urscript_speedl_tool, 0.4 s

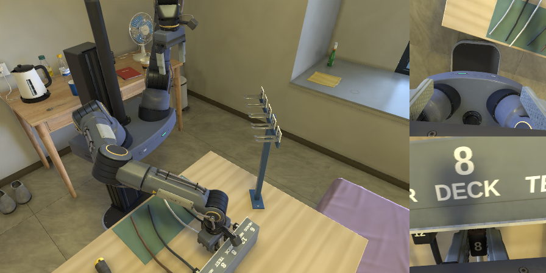R 29 819 448, 0 100 0, -66 0 -75, 17. L -114 346 859, 0 100 0, -49 0 -87, 110. Base. Camera 858, 0 61 79, 100 0 0

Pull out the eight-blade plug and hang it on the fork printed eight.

speedl(in_tool([-0.009, 0.001, 0.001, 0.00, 0.00, 0.00]), a=5) # right
rq_move(255) # right
speedl(in_tool([0.002, 0.000, 0.001, 0.00, 0.00, 0.00]), a=5) # left
rq_move(0) # left
set_base([0.000, 0.000, 0.000])
